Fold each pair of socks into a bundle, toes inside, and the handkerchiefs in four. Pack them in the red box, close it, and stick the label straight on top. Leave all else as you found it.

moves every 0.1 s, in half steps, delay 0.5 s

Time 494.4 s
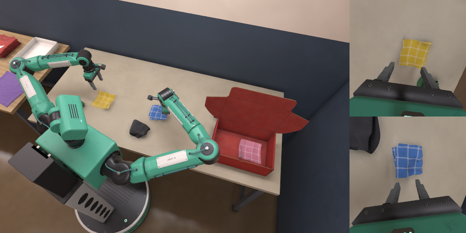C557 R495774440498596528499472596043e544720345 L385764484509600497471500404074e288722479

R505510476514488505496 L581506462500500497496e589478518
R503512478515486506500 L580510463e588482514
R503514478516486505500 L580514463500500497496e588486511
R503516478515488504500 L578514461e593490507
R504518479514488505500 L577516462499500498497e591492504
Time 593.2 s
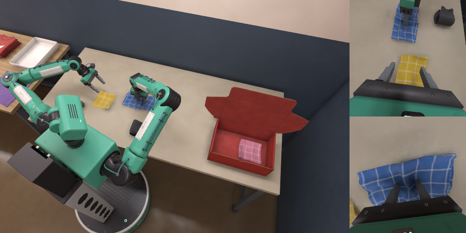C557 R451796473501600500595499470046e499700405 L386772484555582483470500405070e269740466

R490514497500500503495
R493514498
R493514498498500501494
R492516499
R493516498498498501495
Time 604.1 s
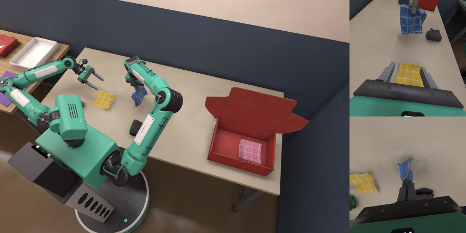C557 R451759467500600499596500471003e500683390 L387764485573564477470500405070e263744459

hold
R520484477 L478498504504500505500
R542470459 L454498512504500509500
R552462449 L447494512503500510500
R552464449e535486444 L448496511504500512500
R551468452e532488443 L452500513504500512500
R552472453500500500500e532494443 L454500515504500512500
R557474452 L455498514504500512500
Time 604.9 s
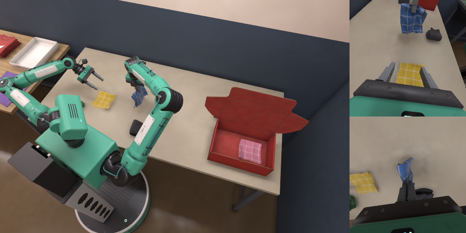C557 R453758465500600499596499471003e501683388 L385765485572565477470500405070e262744458

R557476452 L457498510503500510503
R560478453 L458500511503500510500
R560482453500500497500e528504447 L460500513504500509505
R562484453499500496500e524502445 L458502514503500508500
R562484453e525506446 L458502514503500508504
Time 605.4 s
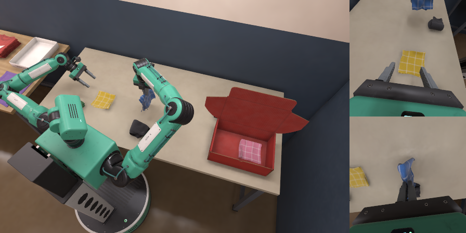C557 R467749452500600500596500470003e511680372 L371764490565573480471500404070e259746453

R565484454499500498500e526514445 L459502516502500509500
R567484452498500497500e525516446 L462502516502500509503
R568486454e523518448 L465504516503500508500
R569488456500500497500e523518448 L468504514503500508504
R569488456500500497500e522520449 L471502512503500508500
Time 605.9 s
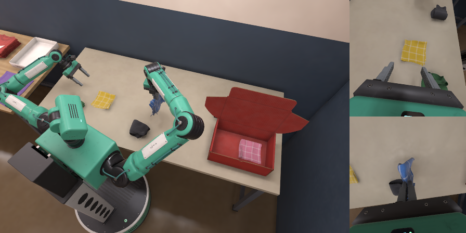C557 R483744440501600500596499470003e521681355 L359765493559579482471500404076e256748449

R571490454499500496500e520522453 L476502508503500508503
R570492457e516524455 L485500506503500508500
R573492460e516524458 L489500506502500509500
R574494459499500498500e516524461
R577496460498500497500e514526462
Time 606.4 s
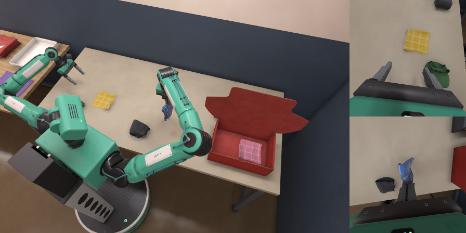C557 R501740428503600499595497470003e528686340 L349766498553583484471500404087e255748446

R579494458e512526463 L499498496
R582494459500500497500e512528463
R583496460500500497500e510526467
R580498460e508524471
R578496464499500496500
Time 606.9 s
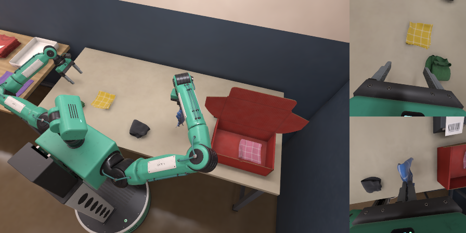C557 R520738417505600499595495470003e533692326 L344767500548587485471500404090e255748447

R576496465
R570496470
R564498475499500498500
R557502480e502506496
R554504482e500504497
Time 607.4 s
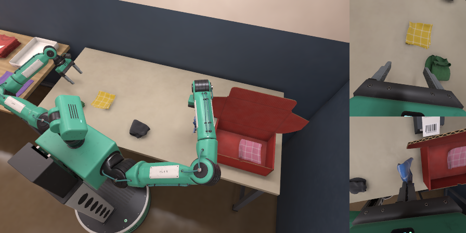C557 R542738407506600498595494471003e536700316 L344767500548587485471500404090e255748447

R551506482500500500500e503508498
R550512483501500502500e504510499
R545518484501500502500
R539520486501500502500
R529522488501500502500
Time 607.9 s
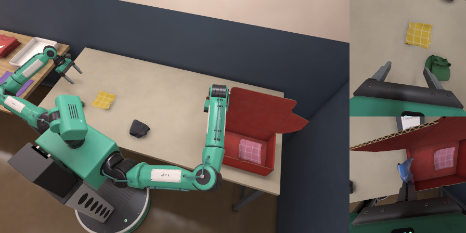C557 R561738399507600497595492471003e537705312 L344767500548587485471500404090e255748447

R520524493501500502500
R508532497501500502500
R500540497502500503500e512532496
R500550497
R500556497501500504500
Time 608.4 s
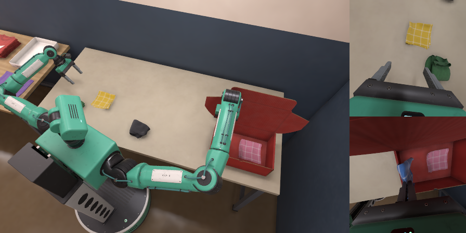C557 R574742395506600498595494471003e539708311 L344767500548587485471500404090e255748447

R499556498501500504500
R497552500502500503500
R499544498e508530497
R499536498501500502500
R498530497
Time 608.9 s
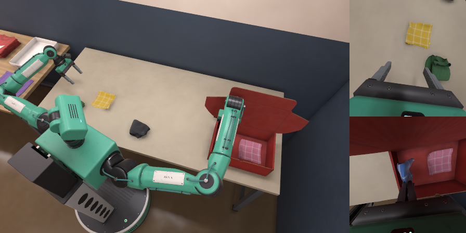C557 R577752394503600499596497471003e541714310 L344767500548587485471500404090e255748447

R496524498
R499514498
hold
hold
hold
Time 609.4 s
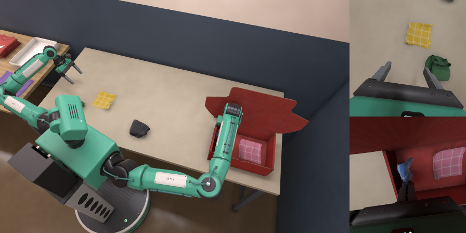C557 R576766394500600500596500471003e543722308 L344767500548587485471500404090e255748447

hold
hold
R497496500
hold
R497498500
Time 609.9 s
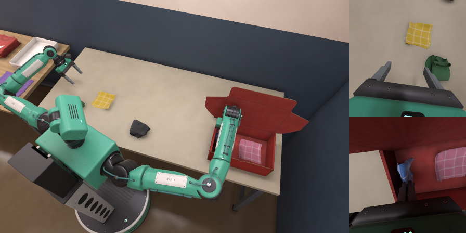C557 R576769394500600500596500471003e543723308 L344767500548587485471500404090e255748447

hold
hold
hold
hold
R500506497
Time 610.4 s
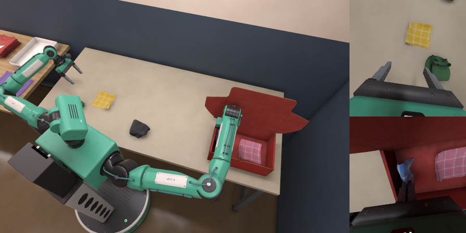C557 R576769395500600500596500471003e543723308 L344767500548587485471500404090e255748447

R505514496501500502500
R509518496
R511516494500500503500
R514516495501500504500
R515514494502500506500
R521514492503500508500
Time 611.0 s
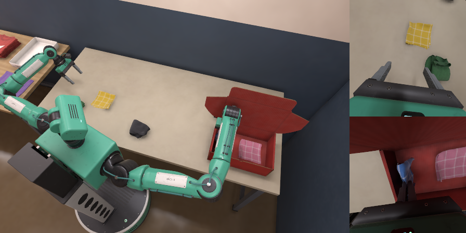C557 R576770394500600500596500471003e543723308 L344767500548587485471500404090e255748447

R523514490503500508500
R526514491503500508500
R524514492503500508500
R521514492503500508500
R521514492503500508500
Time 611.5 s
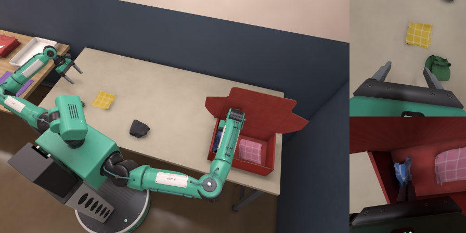C557 R580775393496600501595504471003e543725308 L344767500548587485471500404090e255748447

R520516493504500509500
R520516493504500509500
R520516493502500509500
R520516493502500509500
R520516493504500509500e504502519
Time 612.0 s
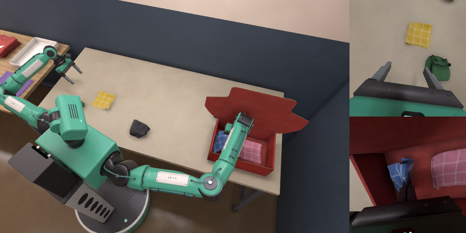C557 R587779391488599504595513471003e544727310 L344767500548587485471500404090e255748447

R520516490504500509500e506502521
R520516490504500512500e505502526
R520518493505500514500e506506531
R520520493505500514500e508512534
R520520493505500514500
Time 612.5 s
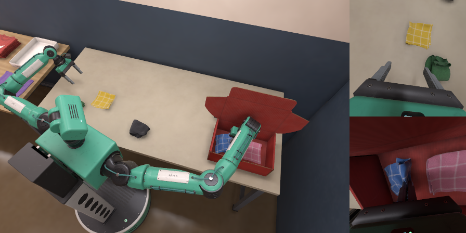C557 R593784390479598506593522471003e545729313 L344767500548587485471500404090e255748447

R521520492504500515500
R520518493505500514500
R512512496503500508500
hold
hold
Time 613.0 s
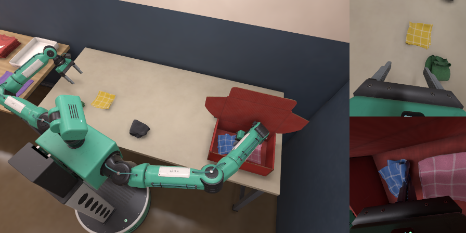C557 R598789388467594511590534472003e546730320 L344767500548587485471500404090e255748447

hold
hold
R497486500500500503500
R493472500501500504500
R488464501501500504500
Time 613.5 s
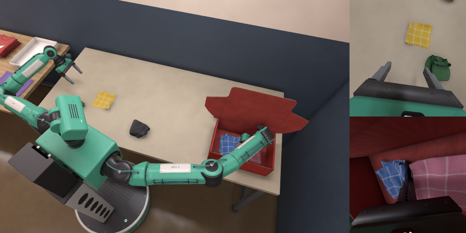C557 R602793387460591513587542473003e547734327 L345767500548587485471500404090e255748447

R487464502502500503500
R485464504502500503500
R484464502501500504500
R484460502501500504500
R482458503
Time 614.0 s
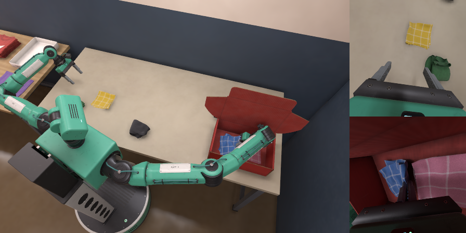C557 R601789387458590513586544473003e547733327 L345767500548587485471500404090e255748447

R478454504e496480491
R475454504e494476489
R474460505e496484488
R473468508
R470474507
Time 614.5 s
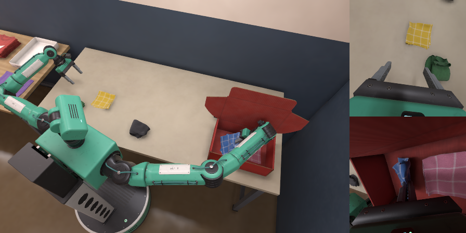C557 R597780388455588514584547474003e547730325 L344767500548587485471500404090e255748447

R468480507
R464484509
R464490509
R476494505
hold
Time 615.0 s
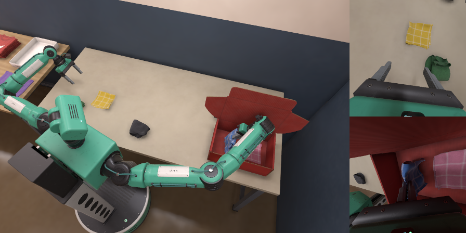C557 R591770390455588514584547474003e546726321 L344767500548587485471500404090e255748447

hold
hold
hold
hold
hold
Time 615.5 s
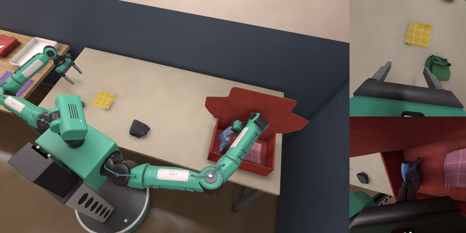C557 R583767392455588514584547474003e545726316 L344767500548587485471500404090e255748447

hold
hold
hold
hold
hold
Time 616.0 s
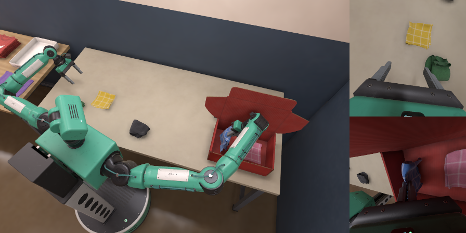C557 R584767392455588514584547474003e545726316 L344767500548587485471500404090e255748447

hold
hold
hold
hold
hold
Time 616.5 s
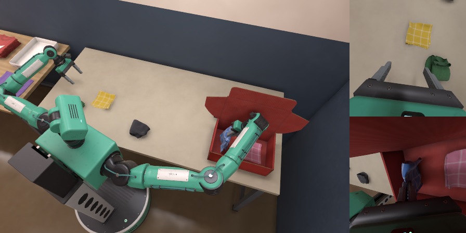C557 R584767392455588514584547474003e545726316 L344767500548587485471500404090e255748447

hold
hold
R523490490496500488500
R545484484492500476500
R554482482490500470500e495474514
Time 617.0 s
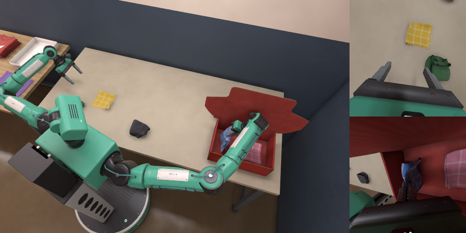C557 R584767392455588514584547474003e545726316 L344767500548587485471500404090e255748447

R556486481492500469500
R556488481492500469500
R554494482490500470500
R554498482492500473500
R552498483493500478500
R551498482494500479500
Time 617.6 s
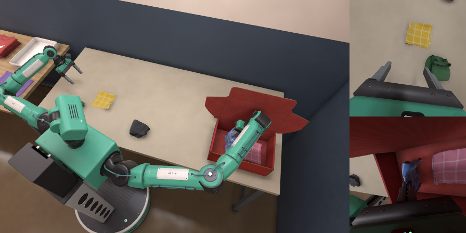C557 R592765390468594510590534472003e545723318 L344767500548587485471500404090e255748447

R551500484494500479500
R550500483494500479500
R548500484494500479500
R545500484494500479500
R541500484493500480500
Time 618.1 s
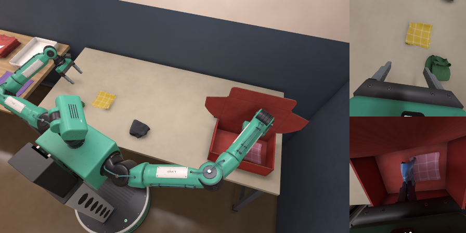C557 R607764385493600502595508470003e544720320 L344767500548587485471500404090e255748447

R538500487496502485500
R534500489497500490500
R532502489497500492500
R527504490498500494500
R526504491500500493500
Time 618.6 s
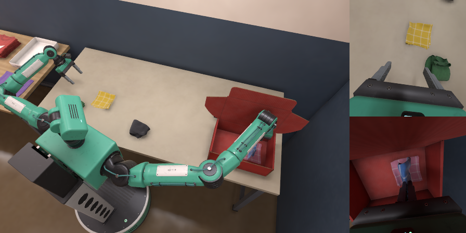C557 R620764381511599497595488471003e544720322 L344767500548587485471500404090e255748447

R523504490500500493500
R512502493
hold
hold
hold
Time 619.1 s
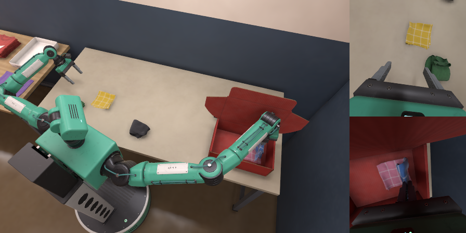C557 R630765378520598493593479471003e545721325 L344767500548587485471500404090e255748447

hold
R499498498
hold
hold
hold
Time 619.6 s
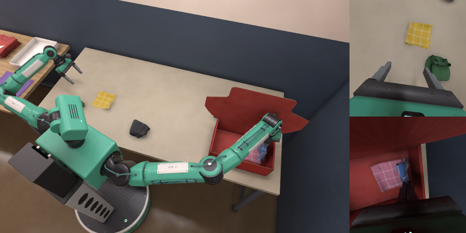C557 R633766377523597493593476471003e545722326 L344767500548587485471500404090e255748447

hold
hold
hold
hold
hold
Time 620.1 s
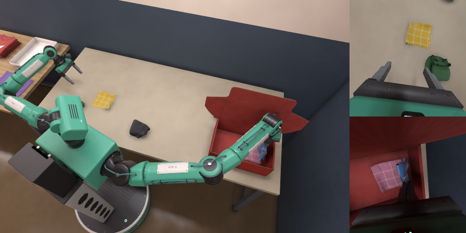C557 R633766377523597493593476471003e545722326 L344767500548587485471500404090e255748447

hold
hold
hold
hold
hold
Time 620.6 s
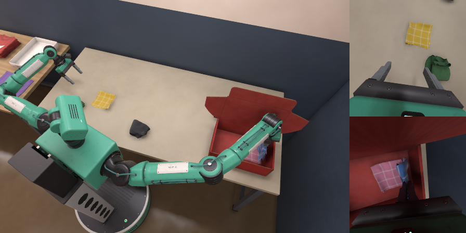C557 R633766377523597493593476471003e545722326 L344767500548587485471500404090e255748447

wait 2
R500504500
R498512501
R498514501
R497512500
R493510500
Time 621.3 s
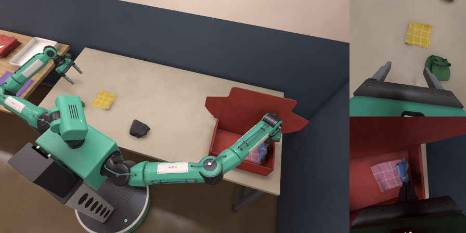C557 R633766377523597493593476471003e545722326 L344767500548587485471500404090e255748447

R488510501499500498500
R482508503
R475506506
R472506506500500497500
R474506505
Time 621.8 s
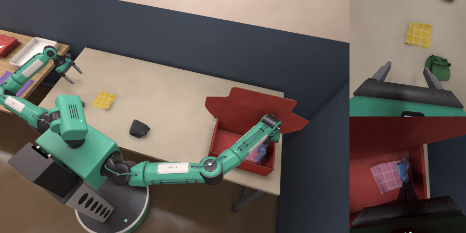C557 R633769377523597493593476471003e545723326 L345767500548587485471500404090e255748447

R476508505500500497500
R481510504498500497500
R482510503498500497500
R482510503499500496500
R482510503499500496500
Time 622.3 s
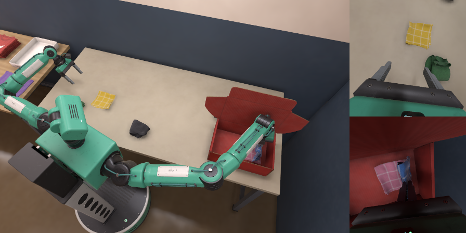C557 R627772379525597493592474472003e545724321 L344767500548587485471500404090e255748447

R482510503499500496500
R485510504499500496500e502514493
R485510504499500496500e502516493
R490508500e502512496
hold
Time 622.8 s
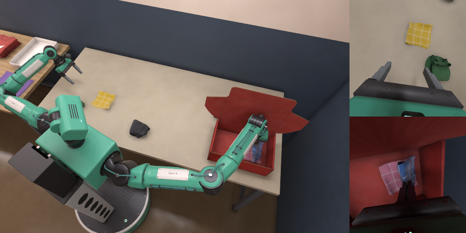C557 R623775381528596491591470472003e545725316 L344767500548587485471500404090e255748447

hold
hold
hold
hold
R491502502499500498500
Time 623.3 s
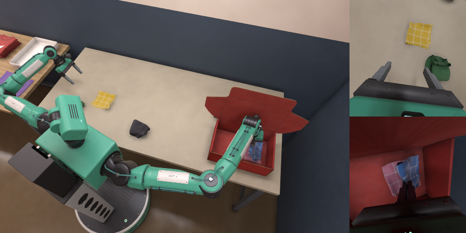C557 R619778382531594491590467472003e545728313 L344767500548587485471500404090e255748447

R484508502499500496500
R482512503498500494500
R482512503498500494500
R481512504498500494500
R482512503498500494500
R482512503499500496500
R484512502499500496500
R484512502498500494500
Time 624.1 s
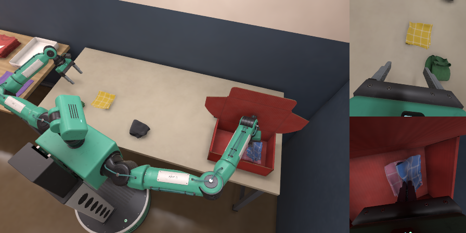C557 R617779382534594490589465472003e545729312 L344767500548587485471500404090e255748447

R485514504498500494500
R485514504498500494500
R484512502498500494500
R484512502499500496500
R485514504499500496500
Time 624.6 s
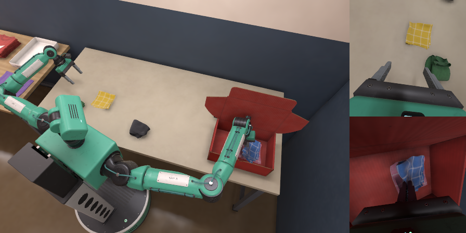C557 R613783384538592488588460473003e545731310 L344767500548587485471500404090e255748447

R487514502498500494500
R487514502498500494500
hold
hold
R499498498
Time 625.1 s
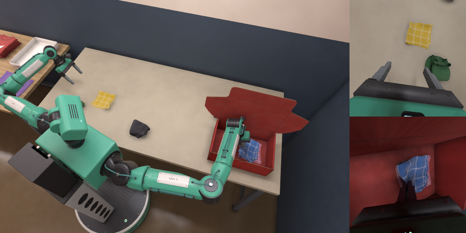C557 R609787385543589487585455474003e545732308 L344767500548587485471500404090e255748447

hold
R499498498500500500506
hold
R499496498500500500506
R497494500501500502500
R497494500501500502508
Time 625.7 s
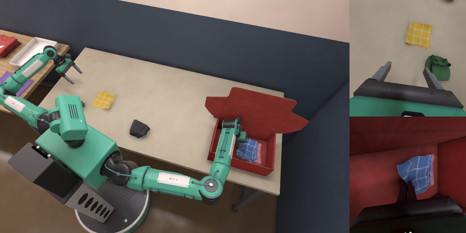C557 R606790386546588486584452474003e545733308 L344767500548587485471500404090e255748447

R497494500
R494496499501500502500
R482496503503500508500
R472496506504500512500e500492503
R466496508504500515500
